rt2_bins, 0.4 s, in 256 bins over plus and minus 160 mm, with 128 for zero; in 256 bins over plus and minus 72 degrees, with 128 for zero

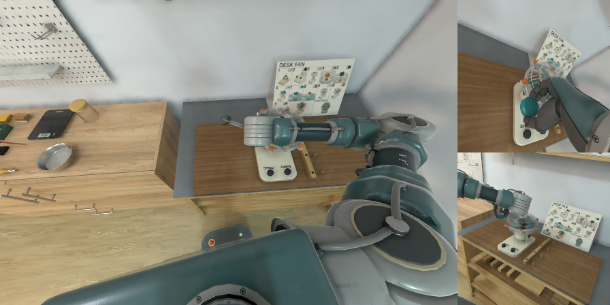R 423 -203 224, 1 -2 -100, 78 -63 2, 39, tips 15 18 124, 24 73 125, 6 73 125, -10 42 56, -22 41 51. Base. Head -14 60. Camera 117 -20 724, 48 -11 -87, -23 -97 0

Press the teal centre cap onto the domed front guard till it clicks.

0 156 65 161 128 128 112 190 128 128 128 128 128 128 128 128 128 128 128 128 128 128 128 128 128 128 128 128
